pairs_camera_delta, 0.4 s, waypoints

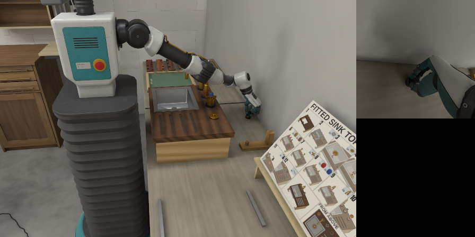R 415 -31 1457, -17 79 58, 91 36 -23, 8, tips 14 33 123, 23 54 125, 6 57 124, -10 40 60, -21 39 55. Base. Camera 786, 1 -84 -54

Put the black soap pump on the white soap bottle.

position x=+0 y=-8 z=-4 rotation rx=+0.0 ry=+0.0 rz=+0.1 grip=-8 thumb thumb_x=+3 thumb_y=+15 thumb_z=-5 index index_x=-2 index_y=-10 index_z=-4 middle middle_x=+0 middle_y=-5 middle_z=-2 ring ring_x=+0 ring_y=+1 ring_z=-3 little little_x=+0 little_y=+0 little_z=-2 | base forward=+0 left=+0 turn_left=+0.0
